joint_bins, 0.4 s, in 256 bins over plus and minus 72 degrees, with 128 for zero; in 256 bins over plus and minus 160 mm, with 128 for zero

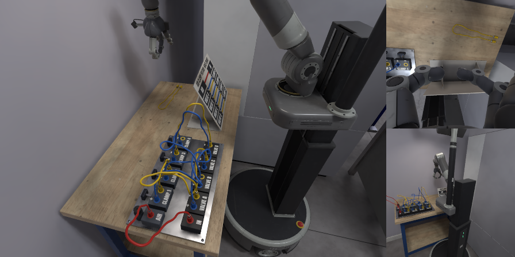R joints -10 35 -38 76 -11 87 46, 660 -185 372, 0 -12 -99, -13 -98 12, 21, tips 0 -23 158, 30 125 157, 0 21 160, -30 119 162. Torso joints 867. Base. Camera 430 793 747, 6 -76 -65, -100 -6 -2

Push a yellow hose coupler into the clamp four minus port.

137 141 133 131 146 107 132 35 128 128 128 128 128 128 128 128 128 128 128 128 128 128 128 128
